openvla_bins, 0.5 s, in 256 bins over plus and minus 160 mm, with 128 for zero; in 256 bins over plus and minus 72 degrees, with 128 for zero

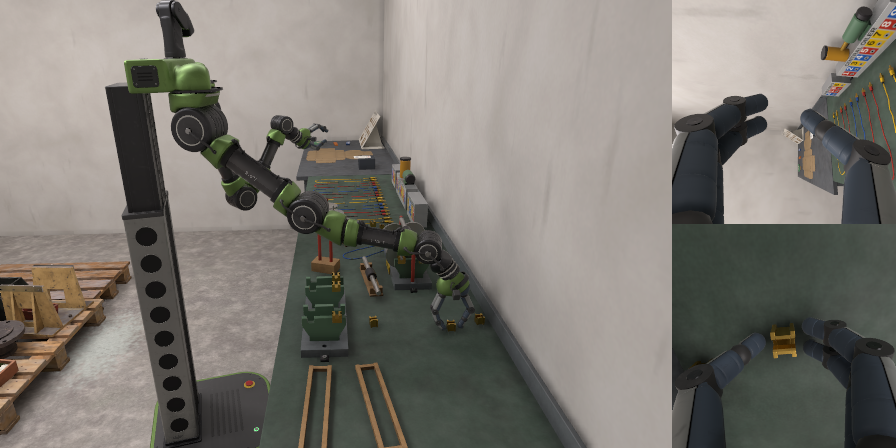R 326 279 1294, 2 97 23, -100 1 3, 34, tips 0 -26 146, 12 25 147, -12 25 147. L -55 -397 2063, 76 -22 61, 1 94 33, 30, tips 0 24 145, 12 -23 146, -12 -23 146. Base. Camera 1600, -2 -94 -35

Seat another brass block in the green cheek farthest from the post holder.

128 128 128 128 128 128 43 128 134 128 128 122 128 128 122 128 128 128 128 128 128 128 60 128 128 128 128 128 128 128 128 128 128 128 128
